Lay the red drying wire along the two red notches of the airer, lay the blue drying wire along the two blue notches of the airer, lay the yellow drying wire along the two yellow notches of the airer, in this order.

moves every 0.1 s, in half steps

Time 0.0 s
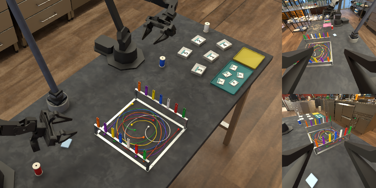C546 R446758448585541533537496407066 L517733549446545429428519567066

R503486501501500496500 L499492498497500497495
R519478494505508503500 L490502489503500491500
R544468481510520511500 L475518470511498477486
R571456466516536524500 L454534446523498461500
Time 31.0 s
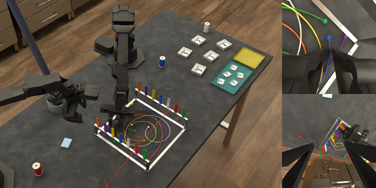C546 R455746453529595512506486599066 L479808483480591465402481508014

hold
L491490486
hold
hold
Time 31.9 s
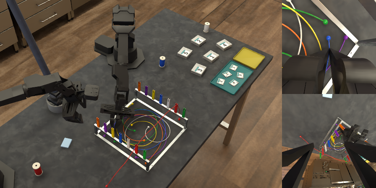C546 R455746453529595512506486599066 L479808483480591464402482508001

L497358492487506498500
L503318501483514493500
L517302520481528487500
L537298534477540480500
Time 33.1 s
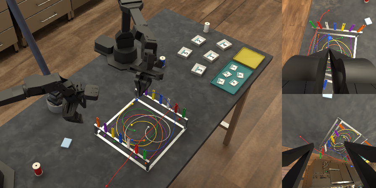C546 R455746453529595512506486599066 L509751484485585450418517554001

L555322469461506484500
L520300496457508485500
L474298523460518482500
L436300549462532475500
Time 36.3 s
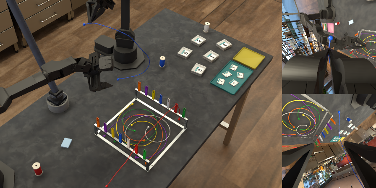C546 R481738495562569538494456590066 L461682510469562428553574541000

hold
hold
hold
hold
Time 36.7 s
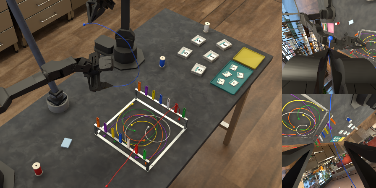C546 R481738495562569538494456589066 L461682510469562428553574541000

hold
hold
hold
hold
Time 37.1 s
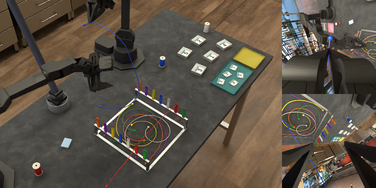C546 R481738495562569538494456589066 L461682510469562428553574540000

hold
hold
hold
hold
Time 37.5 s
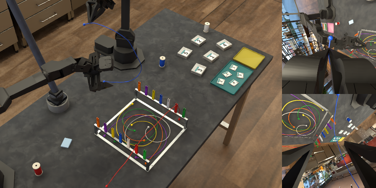C546 R481738495562569538494456589066 L461682510469562428553574540000

hold
hold
hold
hold
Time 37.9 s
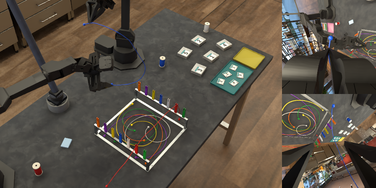C546 R481738495562569538494456589066 L461682510469562428553574540000

hold
hold
hold
hold
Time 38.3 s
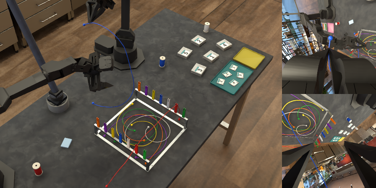C546 R481738495562569538494456589066 L461682510469562428553574540000

hold
hold
hold
hold
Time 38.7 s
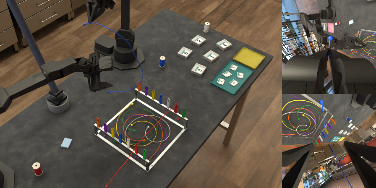C546 R481738495562569538494456589066 L461682510469562428553574540000

hold
hold
hold
hold
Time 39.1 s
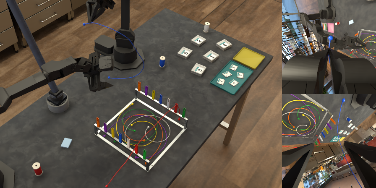C546 R481738495562569538494456589066 L461682510469562428553574540000

hold
hold
hold
hold
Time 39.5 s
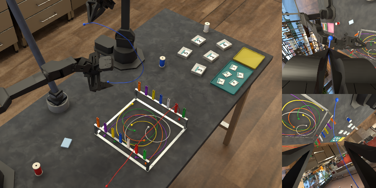C546 R481738495562569538494456589066 L461682510469562428553574540000

hold
hold
hold
hold
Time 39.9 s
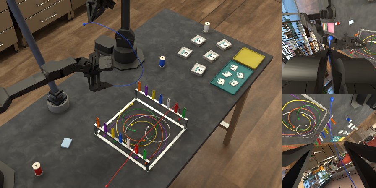C546 R481738495562569538494456589066 L461682510469562428553574540000

hold
hold
hold
hold
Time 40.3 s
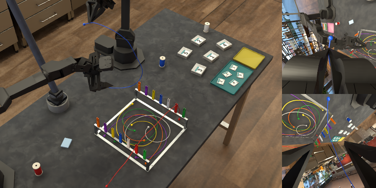C546 R481738495562569538494456589066 L461682510469562428553574540000

hold
hold
hold
hold
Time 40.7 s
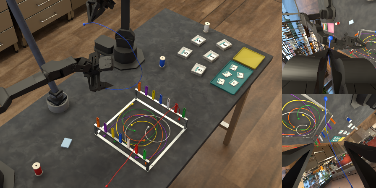C546 R481738495562569538494456589066 L461682510469562428553574540000

hold
hold
hold
hold
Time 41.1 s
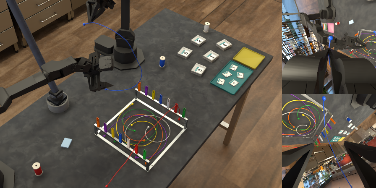C546 R481738495562569538494456589066 L461682510469562428553574540000

hold
hold
hold
hold
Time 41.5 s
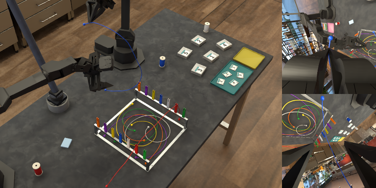C546 R481738495562568538494456589066 L461682510469562428553574540000

hold
hold
hold
hold
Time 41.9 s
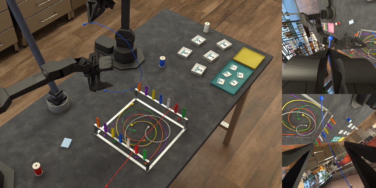C546 R481738495562568538494456589066 L461682511469562428553574540000

hold
hold
hold
R511502501505498496497
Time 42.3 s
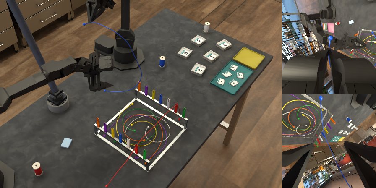C546 R481738495562568538494456589066 L461682511469562428553574540000

R523530501504496499491
R539560504504494501500
R551578506504494501493
R556576515506494498500
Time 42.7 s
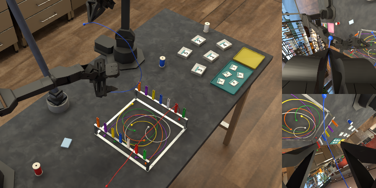C546 R486749497560569541491455589050 L461682511469561428553574540000

R556568523507494496491
R555558526
R554542528507496496493
R548522530
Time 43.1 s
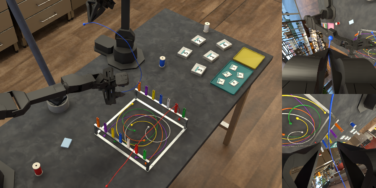C546 R493763501558569544489453588034 L461682511469561428553574540000

R539508529
R527494525504500492500
R516482518504500492466
hold
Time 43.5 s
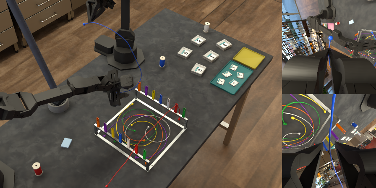C546 R497767503557569544489453588021 L461682511469561428553574540000

hold
hold
hold
hold
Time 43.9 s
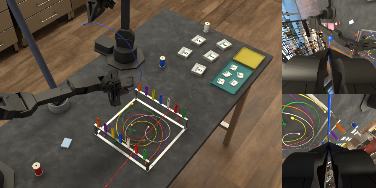C546 R497767504557569544489453588000 L461682511469561428553574540000

hold
hold
hold
R499452485499494492500 L533494516496508489500
R494438462492488490500 L568514521502516474500
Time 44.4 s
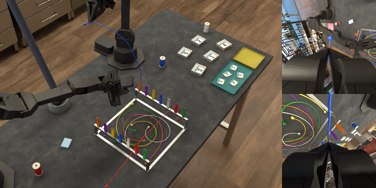C546 R497767503557570544487455588000 L462682511469562428557573538000

R485426436484482491500 L612534526506524460500
R482410415479478488500 L643546530509530451500
R478406410477476489500 L654556533512538447500
R475408413477472489500 L659562533514542449500
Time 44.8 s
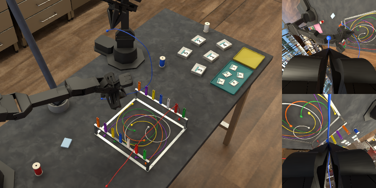C546 R494762492553574541474468591000 L484692514476575438581550529000

R475406420477470489500 L658562536517544450500
R475406420479470488500 L657568534518544452500
R474416416477470489500 L652576531522546453500
R470426411477468489500 L645586529522548453500
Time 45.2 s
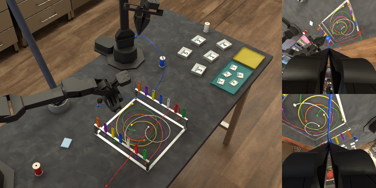C546 R491755479547579539457482589000 L509703519484586452597522509000

R468440405476466491500 L633602525525552454500
R467456401476466491500 L621620523526556453500
R469466401476464491500 L610634520529558454500
R469474403476464491500 L603642518530560458500
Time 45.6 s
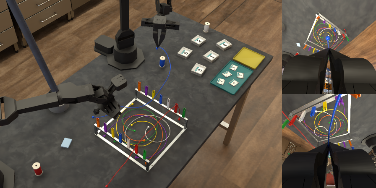C546 R486753464541584535439496579000 L528723522495595469597498477000

R470476405477462493500 L599642519533562461500
R470480405478464492500 L599640524535562465500
R472488410483468493500 L593636526535556471500
R477502419489474493500 L585630528533546478500
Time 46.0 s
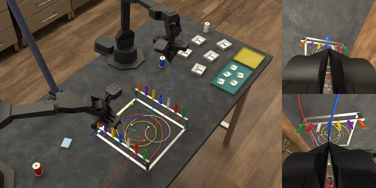C546 R483755452535588532425505566000 L541743525504599486584489447000

R480522435500482494500 L572622531530530490500
R483544449507490496500 L559612531525518498500
R487560460512496498500 L544600530520506502500
R490568470513500500500 L534586525514500504500
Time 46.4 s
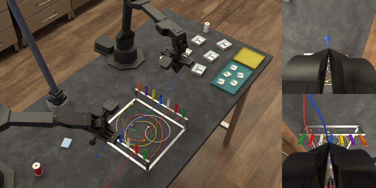C546 R480765442531588535420504559000 L550762529506600501575496434000

R494558481 L523568518
R496548489506502500500 L515550514504498501500
R500530494 L515530512
R502512493 L513514513
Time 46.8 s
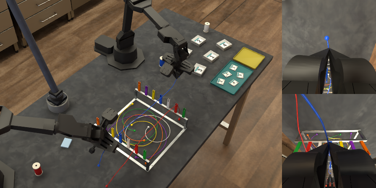C546 R479775441529587539419501559000 L552773531503600505575501434000

hold
R503496491
L513494508
hold
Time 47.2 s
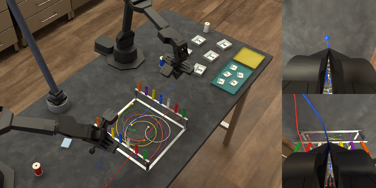C546 R479776441529587539419501559000 L552774531503600505575501434000

hold
hold
hold
hold
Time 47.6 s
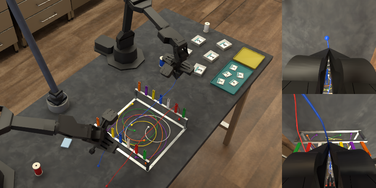C546 R479776441529587539419501559000 L552774531503600505575501434000

hold
hold
hold
hold
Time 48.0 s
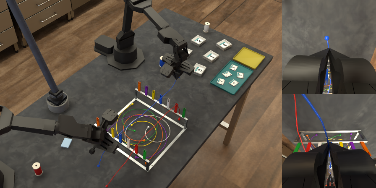C546 R479776441529587539419501559000 L552774531503600505575501434000

hold
hold
hold
hold
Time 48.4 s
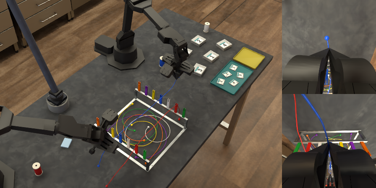C546 R479776441529587539419501559000 L552774531503600505575501434000

hold
hold
hold
hold
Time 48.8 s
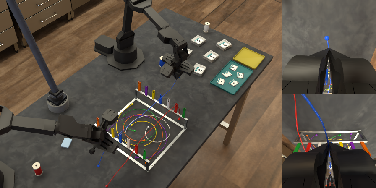C546 R479776441529587539419501559000 L552774531503600505575501434000

hold
hold
hold
hold
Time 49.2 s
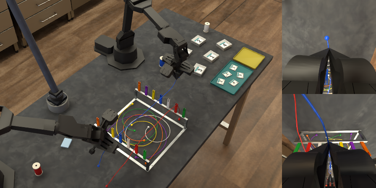C546 R479776441529587539419501559000 L552774531503600505575501434000

hold
hold
hold
hold
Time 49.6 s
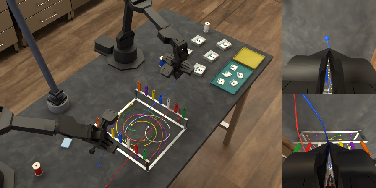C546 R479776441529587539419501559000 L552774531503600505575501434000

hold
hold
hold
hold
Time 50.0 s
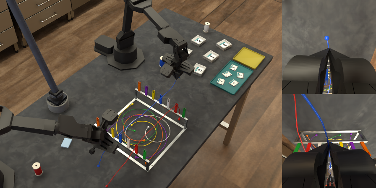C546 R479776441529587539419501559000 L552774531503600505575501434000

hold
hold
hold
hold
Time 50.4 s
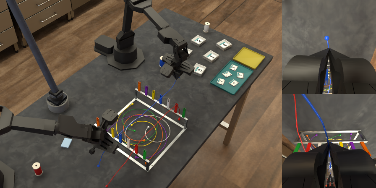C546 R479776441529587539419501559000 L552774531503600505575501434000

hold
hold
hold
hold
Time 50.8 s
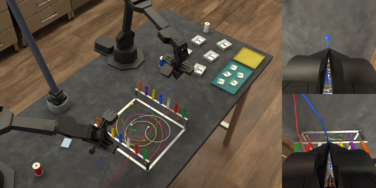C546 R479776441529587539419501559000 L552774531503600505575501434000

hold
hold
hold
hold
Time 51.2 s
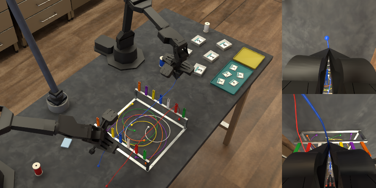C546 R479776441529587539419501559000 L552774531503600505575501434000

hold
hold
hold
hold
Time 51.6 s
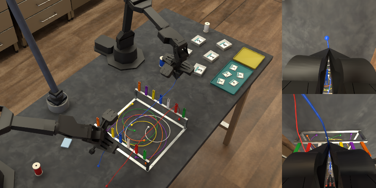C546 R479776441529587539419500559000 L552774531503600505575501434000

hold
hold
hold
hold
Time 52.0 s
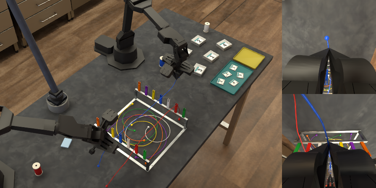C546 R479776441529587539419500559000 L552774531503600505575501434000

hold
hold
hold
hold
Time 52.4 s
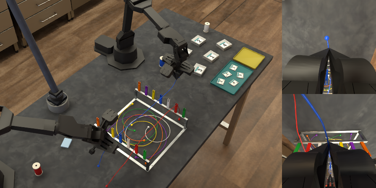C546 R479776441529587539419500559000 L552774531503600505575501434000

hold
hold
hold
hold
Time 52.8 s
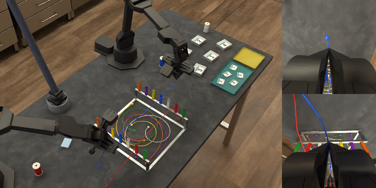C546 R479776441529587539419500559000 L552774531503600505575501434000

hold
hold
hold
hold
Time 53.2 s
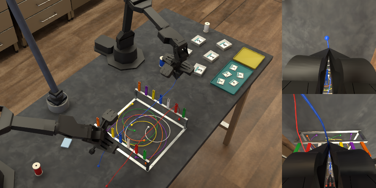C546 R479776441529587539419500559000 L552774531503600505575501434000

hold
hold
hold
hold
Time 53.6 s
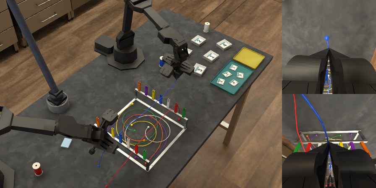C546 R479776441529587539419500559000 L552774531503600505575501434000

hold
hold
hold
hold
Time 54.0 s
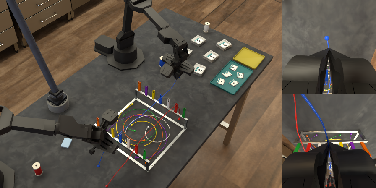C546 R479776441529587539419500559000 L552774531503600505575501434000

hold
hold
hold
hold
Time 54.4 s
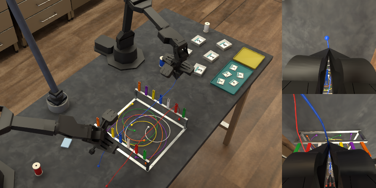C546 R479776441529587539419500559000 L552774531503600505575501434000

hold
hold
hold
hold
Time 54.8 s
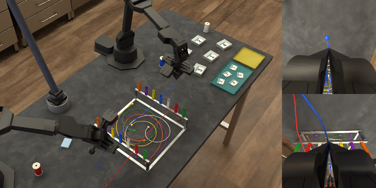C546 R479776441529587539419500559000 L552774531503600505575501434000

hold
hold
hold
hold
